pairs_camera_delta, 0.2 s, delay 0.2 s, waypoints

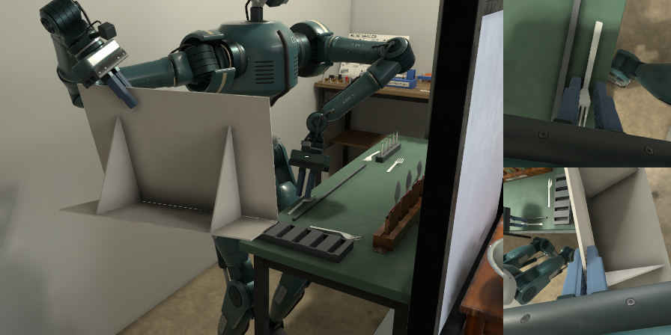R -245 -138 1053, 59 74 31, -31 56 -77, 3. L 152 75 1496, -19 98 3, -84 -18 52, 17. Base. Camera 623, -1 -94 -34

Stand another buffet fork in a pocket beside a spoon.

R: position x=+0 y=-1 z=-1 rotation rx=+0.5 ry=-0.1 rz=-0.2 grip=-3 | L: position x=-3 y=+16 z=+1 rotation rx=+0.3 ry=-0.5 rz=-0.1 grip=-1 | base forward=+0 left=+0 turn_left=+0.0
